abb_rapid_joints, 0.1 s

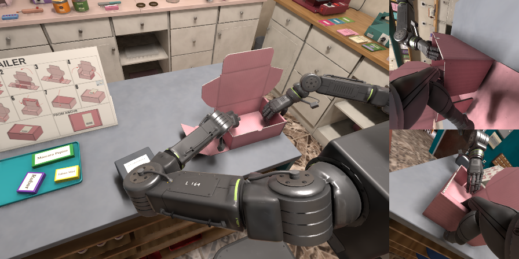R joints 57 52 -71 101 96 -56 -46, 473 -137 28, 1 4 -100, 11 99 4, 32, tips 13 17 104, 18 61 105, 4 62 105, -11 62 102, -24 64 91. L joints 53 49 -75 116 44 -38 -29, 504 77 39, 62 0 -78, -2 100 -1, 81, tips 14 15 101, 18 -89 104, 3 -90 105, -10 -90 102, -23 -85 87. Torso joints 737. Base. Camera 3 441 685, 60 -28 -75, -37 -93 5
T_ROB_R: MoveAbsJ [57.0,52.0,-71.0,101.5,96.3,-55.8,-46.3], vmax, fine, tool0;
T_ROB_R: g_MoveTo 31.9;
T_ROB_R: Set_thumb [12.7,17.1,104.5];
T_ROB_R: Set_index [17.6,61.4,105.3];
T_ROB_R: Set_middle [3.6,61.9,105.3];
T_ROB_R: Set_ring [-10.8,62.4,102.2];
T_ROB_R: Set_little [-23.5,64.1,91.4];
T_ROB_L: MoveAbsJ [52.6,49.3,-74.8,116.4,43.8,-38.4,-28.5], vmax, fine, tool0;
T_ROB_L: g_MoveTo 80.6;
T_ROB_L: Set_thumb [14.2,15.1,101.3];
T_ROB_L: Set_index [17.7,-89.5,104.0];
T_ROB_L: Set_middle [3.5,-89.7,105.1];
T_ROB_L: Set_ring [-10.3,-89.8,101.8];
T_ROB_L: Set_little [-23.1,-85.1,87.3];
Set_torso [736.9];
Set_base [0.0,0.0,0.0];

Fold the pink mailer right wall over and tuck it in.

T_ROB_R: MoveAbsJ [61.6,52.7,-69.8,104.6,96.7,-61.1,-40.9], vmax, fine, tool0;
T_ROB_R: g_MoveTo 31.7;
T_ROB_R: Set_thumb [12.8,16.3,104.7];
T_ROB_R: Set_index [17.5,60.6,105.2];
T_ROB_R: Set_middle [3.6,61.2,105.5];
T_ROB_R: Set_ring [-10.8,62.4,102.1];
T_ROB_R: Set_little [-23.4,64.4,91.4];
T_ROB_L: MoveAbsJ [62.0,49.8,-73.3,116.6,64.6,-48.6,-28.3], vmax, fine, tool0;
T_ROB_L: Set_thumb [13.6,10.9,103.0];
T_ROB_L: Set_index [17.7,-89.4,104.0];
T_ROB_L: Set_middle [3.6,-90.1,104.8];
T_ROB_L: Set_ring [-10.3,-90.0,101.7];
T_ROB_L: Set_little [-23.8,-87.8,85.5];
